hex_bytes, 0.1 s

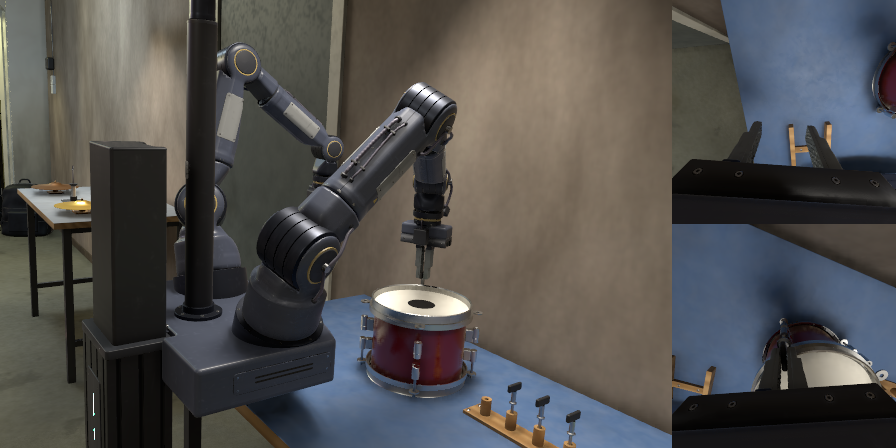R 230 372 1344, 0 100 0, 87 -1 -49, 7. L -18 323 1519, -1 100 0, 44 0 -90, 55. Base. Camera 575, 1 19 98, 100 -6 0

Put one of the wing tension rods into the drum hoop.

7FC80180D80C7FD939FFF8008008008008008007EE800800800
